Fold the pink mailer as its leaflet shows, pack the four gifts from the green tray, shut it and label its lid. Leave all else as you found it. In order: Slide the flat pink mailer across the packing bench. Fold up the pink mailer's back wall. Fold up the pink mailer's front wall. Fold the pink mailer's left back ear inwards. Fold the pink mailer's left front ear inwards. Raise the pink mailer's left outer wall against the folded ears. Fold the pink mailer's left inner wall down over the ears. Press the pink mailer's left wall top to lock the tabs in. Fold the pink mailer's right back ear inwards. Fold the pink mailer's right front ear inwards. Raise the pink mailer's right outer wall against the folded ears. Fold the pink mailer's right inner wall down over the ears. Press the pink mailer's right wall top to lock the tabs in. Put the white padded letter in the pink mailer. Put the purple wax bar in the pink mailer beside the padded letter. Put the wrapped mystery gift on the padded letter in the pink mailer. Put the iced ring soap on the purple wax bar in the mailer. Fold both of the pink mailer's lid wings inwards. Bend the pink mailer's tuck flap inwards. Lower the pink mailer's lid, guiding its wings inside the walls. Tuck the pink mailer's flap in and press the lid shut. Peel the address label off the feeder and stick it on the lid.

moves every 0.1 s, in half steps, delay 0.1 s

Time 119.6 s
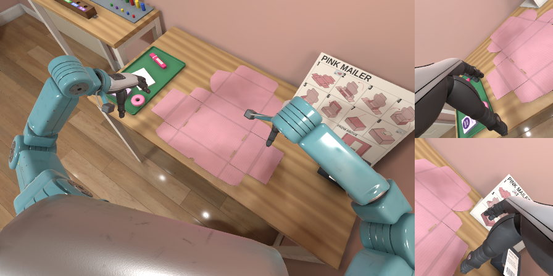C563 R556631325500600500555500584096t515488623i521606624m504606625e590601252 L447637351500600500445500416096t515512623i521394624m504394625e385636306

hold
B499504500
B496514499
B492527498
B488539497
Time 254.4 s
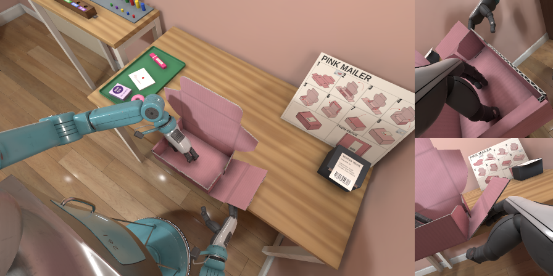C563 R512682280463542583589491544063t515507624i520585625m504586625e490648162 L483683325501600500419501558053t515486624i521420625m504416625e395641328

R502498502500500498500 Li500496500
R505494507498494486500i502501500 Lt500504500
R510488513496486474500 Li500497500
R512486514493482469500
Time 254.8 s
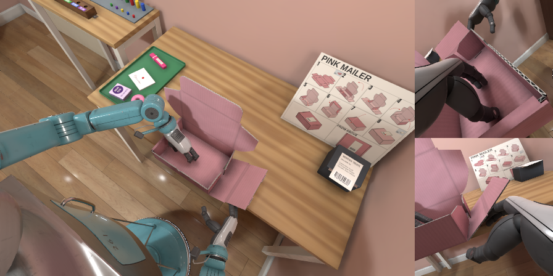C563 R513681281464546581587486547063t515508624i521585625m504586625e493648162 L483683325502600500419502558055t515487624i521418625m504415625e395641328

R512484514493482469500
R508484515493482467500 Li500497500
R509486517491482467500 Lt501504500
R509484519489482469500e569486512
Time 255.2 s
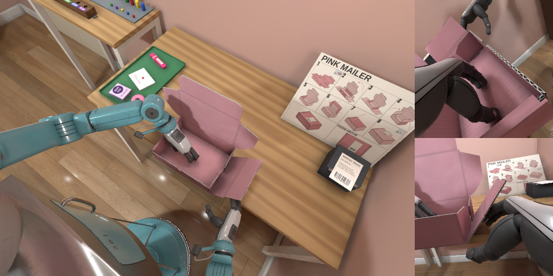C563 R515678283466558574575469559063t515508624i521584625m504586625e504646164 L483683325502600500419501558057t514487624i521416625m504415625e395641328

R507482521488480471500i501502500e579480517
R504480524484480474500 Lt501502501
R502478526480480477500i500503500
R500474528479480479500
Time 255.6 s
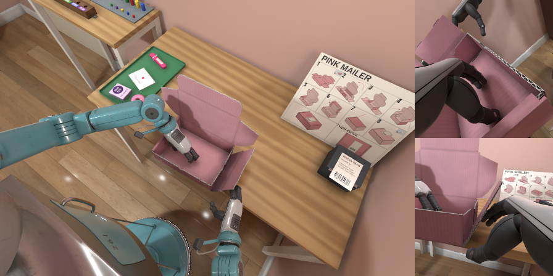C563 R517675287470572563558462572063t515508624i522585625m504586625e521642169 L483683325501600500419501558060t514490624i521415625m504415625e395641328

R502470528477478481500 Lt501502500m500499500
R504462528482472485500 Lt502503500
R506456525488468486500
R503460522494466487500i501502501
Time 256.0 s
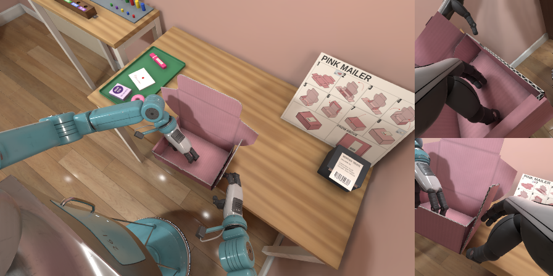C563 R517668292471584546539466586063t515508624i521586625m504586625e541631180 L483683325501600500419501558060t514490624i521415625m504415625e395641328

R501468522498466488500i501501501 Li501499500
R499476522502466488500 Lt503503501
R495482523504464487500i501501500 Lt503503501
R493490523506464489500
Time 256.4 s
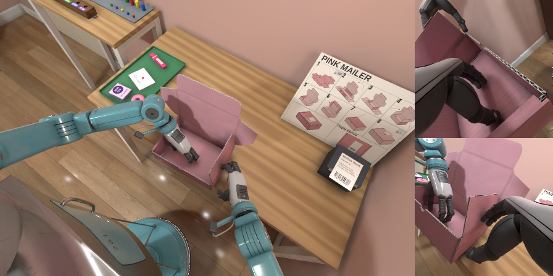C563 R517663296469587538513465593063t515508624i521585626m504586625e551620188 L483683325501600500419501558063t515493624i521415625m504415625e395641328

R491494524506464489500
R491500524506464489500i502503499
R493504521508466489500i502504499 Lt502497500i499500500
R495510521508466489500i502505499
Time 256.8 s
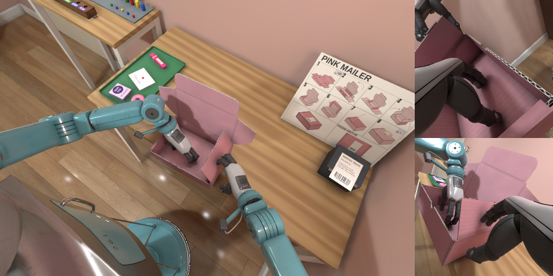C563 R517662300467588534486460591062t515508624i521583625m504586625e556613196 L483683325501600500419501558066t515496624i522415625m504415625e395641328

R495514521509464491500 Lt502496501m501499501
R493516519509464491500i501505500 Lt502495501
R492518517509464491500t500501500i500501500 Lt502494501
R492518515509464491500t500502500m500499500e489532536 Lt502494500
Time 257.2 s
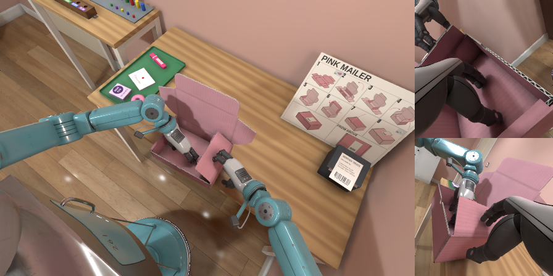C563 R516663304466588532465456583063t515508624i522586625m504586625e556616201 L483683325501600500419501558066t515495625i521414625m504415625e395641328

R494514515509464493500i499499501e489526538
R496510513511464494500m500499500 Lt501493499
R495508509512464496500i499498500
R493506507512464496500 Lt501492500
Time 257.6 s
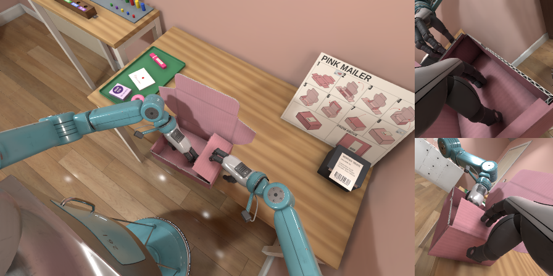C563 R516665307462588530440452564060t515509624i521585626m504583625e553623210 L483683326502600500419501558065t516494624i521414625m504414625e395641328

R493506507509466495500t500503500m500498501
R495508505498478486500t500505500i500495500m500496500
R494510503487492478500t500508500i500495500m500498500 Lm500501500
R496510503480500473500t501518498i500488499m500494499 Lt500494500
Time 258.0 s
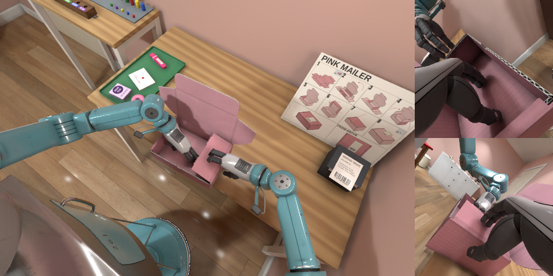C563 R515666308464590525426456550054t515513624i521581625m504582625e552622217 L483683326501600500419501558063t516492624i521414625m504414625e395641328

R498512500480500473500t501520497i500487499m500492499 L499504496
R500514500485500478500t502524494i500482497m501489498e509472521 L500466498m500501500
R502516500487500484500i500485497m501491499 L500420498
R502516500490500487500t500506499i500491499m500493500 L500392500t499502500
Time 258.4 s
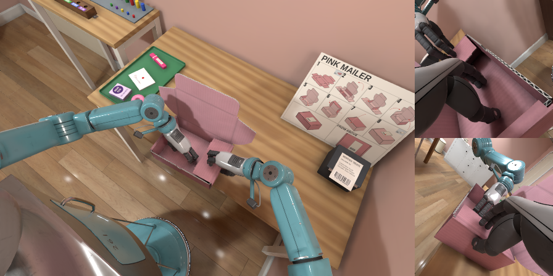C563 R515669307480597514420476555023t516533621i521570624m504573623e554617221 L483678325501600499419501558058t516487624i521414625m504415625e395639330

R502522500492500487500t499500501i500496500m500497501 L492396503t499504500
R500530500489500483500t500499501i500501500m500500499 L466418515t499505500
R498536500485500480500t500499500i500503500m500502499 L435444528
R496538503485500478500 L412466535
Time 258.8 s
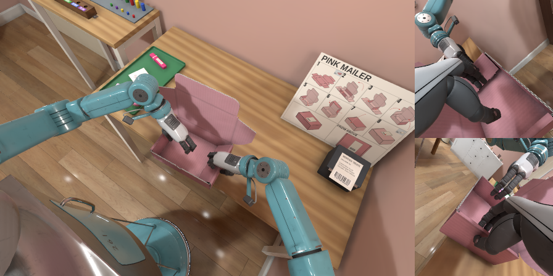C563 R515672307491599507418488556021t516533622i521569624m504571624e554615225 L478658327502600500419502558061t515491624i521414625m504415625e391633335

R496536503485500478500m500501500 L405478538t500503500i500498500m500498500
R498534500485500480500 L403484539498494500500t500508500i500493500m500492500
R498530500487500482500t500496502i500500501m500502502 L403484541498486500500t500510500i500490500m500490500
R500520500t500507499i500493499m500498501 L411484537500476502500m500492500
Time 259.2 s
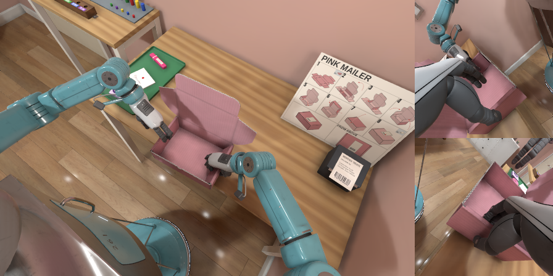C563 R515679307506600496417507556025t516532622i521571624m504573623e552615231 L457653335502600499417502555071t515496624i521410625m504410626e371629336

R506510497500500498500t502519494i500486496m500494499 L422486534500468502500
R507502495503500504500t502524492i499484496m500492498 L435488528500464502500
R507502495503500506500t503524491i499483496m500491498 L443490525498464502500
R507502495508500511500 L447490524498462500500
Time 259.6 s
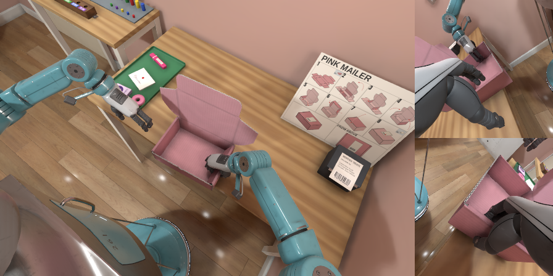C563 R516681307507600496418508556022t516534622i521570625m504572624e552615230 L441650341501600500406501534083t515502624i521404625m504404625e353623332

R509500495511500517500i500483495m500491498 L449490522500462500500
R509498495513500520500t502520492i500483495m500492498 L449490522500462500500
R509498495513500518500i499483495m500492498 L447490524500462502500
R506498497510502511500t501513495i499485495m500493498 L447492524500462502500
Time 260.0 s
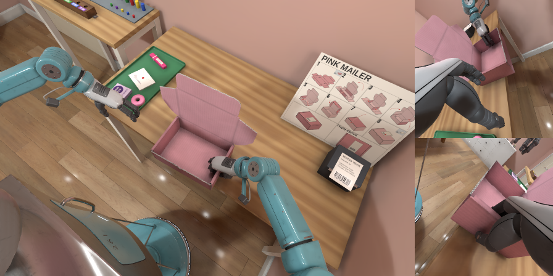C563 R518681306495600503417494556005t517545619i521563624m504565623e553619224 L430648346502600499400502507083t515502624i521404625m504404625e338613327

Ri499485495m500493498 L447492522500464500500e441420472
Rt501514495i500485495m500493498 L454490519500468500500e453436473
R500500500m500492497 L460492516500472500500e471486470
Rt501515494i499484494 L460494518500470500500
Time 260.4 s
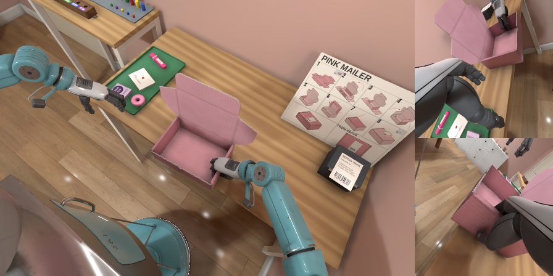C563 R518681306492599506418490556004t516544620i521562624m504564624e553619223 L420646351501600500402501481083t515502624i521404625m504404625e328602321

L453492521500466502500
Rt501516493i499483494m501491497 L447490522500464502500
L445490522500462502500
L447490522500462502500
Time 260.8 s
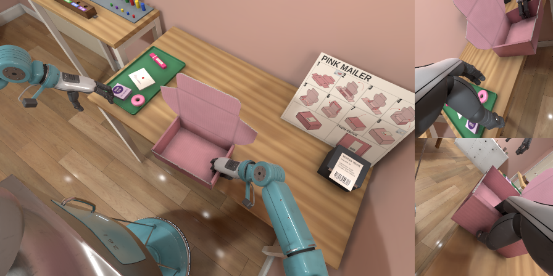C563 R518681306492599506418490556004t516544621i520562625m504564624e553619223 L409644355501600500409501458083t515502624i521404625m504404625e325614311

L447490524500462502500
L447490524500462500500
L447490522500462500500
L449490522500462502500
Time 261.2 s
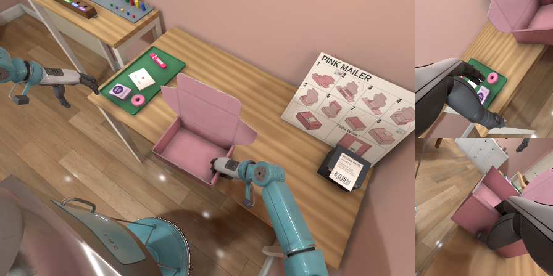C563 R518681306492599506418490556004t516544621i521562625m504564624e553619223 L398642360501600500425501434083t515502624i521404625m504404625e325620303

L449492524498462502500
L457492521500470502500
L475496510500484502500
hold
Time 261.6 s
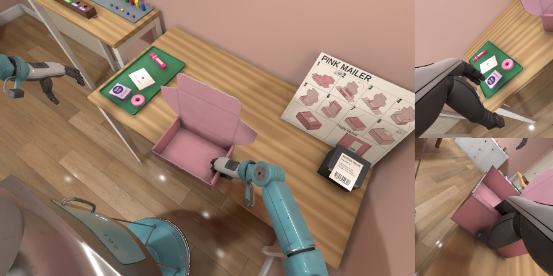C563 R518681306492599506418490556004t516544621i521562625m504564624e553619223 L388640364500600500443500418083t515502624i521404625m504404625e324622301

hold
L500500500500500500500
L500500500
Rt501516493m500491495
R498500498
hold
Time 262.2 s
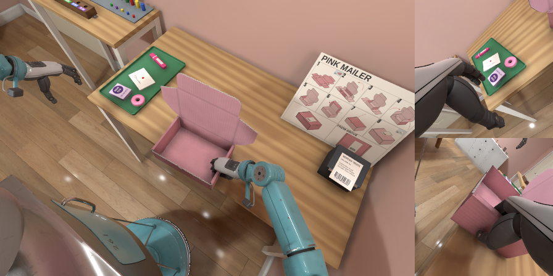C563 R518681306492599506418490556004t516544621i521562625m504563624e553619223 L388640364500600500444500417083t515502624i521404625m504404625e324622301

hold
hold
B503500500
B513503500
R500500502 B527506500
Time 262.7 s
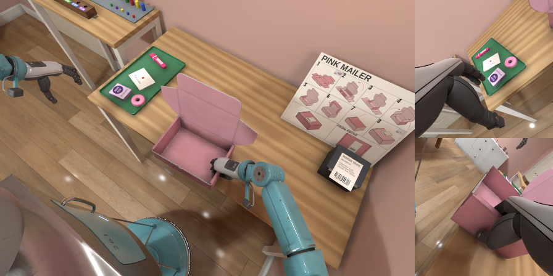C563 R518680306492599506418490556004t516544621i521561625m504563624e554619225 L388640364500600500444500417083t515502624i521404625m504404625e325622303

B540509500
B548511501
B550512501
B545511500
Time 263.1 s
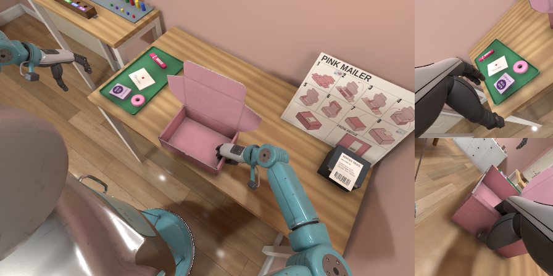C563 R525681324492600506418490556004t516544621i521561625m504564624e561619245 L395640382500600500444500417083t515502624i521404625m504404625e333622322

B534508500
B519504500
hold
R499498494500500500500
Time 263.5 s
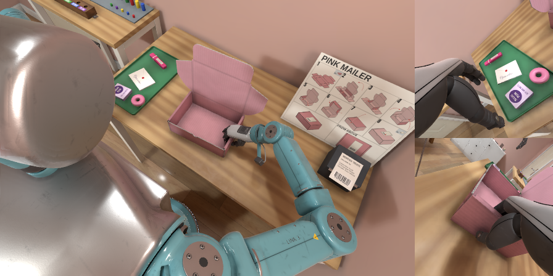C563 R530681337492600506418490556004t516544621i521561625m504564624e565619254 L400640395500600500444500417083t515502624i521404625m504404625e337621332

hold
R500500502t501515494m501491496
hold
hold
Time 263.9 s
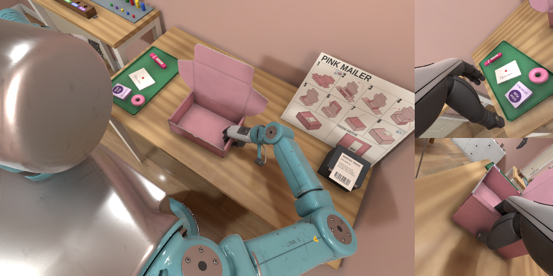C563 R530681336492600505418490556004t516543621i520561625m504563624e565619254 L399640394500600500444500417083t515502624i521404625m504404625e336622331

hold
R502500500500504500500 L514508510500504500500t500504500i500495500m500495500
R502500498500510500500 L525516519500508500500t500507500i500493500m500493500
R501500496500512500500 L530518522500510500500
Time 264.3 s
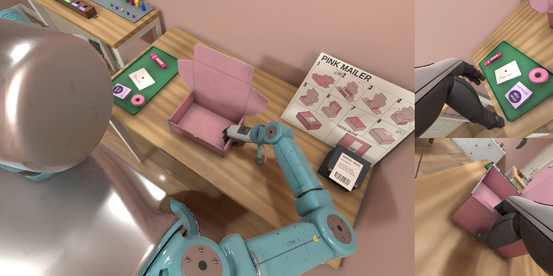C563 R530681336492600506419491558004t516543622i521561625m505563624e565619253 L401641396500600500442500418088t515505624i521401625m504402626e337620333

R502500498500510500500t500512495i500488496m500493497 L531516522500508500500
R504500497500506500500t500504499i500496499m500497499 L531518522500508500500
Rt500499500i500501500m500501500 L532518524502510500500
R500496500t500499500i500501500 L531518522502510498500
